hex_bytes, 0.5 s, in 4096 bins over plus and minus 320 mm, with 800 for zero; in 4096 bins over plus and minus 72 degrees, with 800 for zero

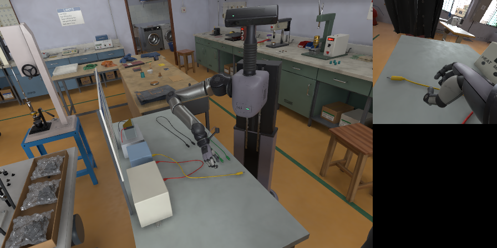R 85 730 860, 54 83 -11, -23 2 -97, 14, tips 14 21 90, 14 58 92, 6 37 62, -8 34 56. Base. Camera 1606, -5 49 87, 100 10 0

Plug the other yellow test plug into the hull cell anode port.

8CF87E8F692980A628D3F800800800800800800800800800800800800800800800
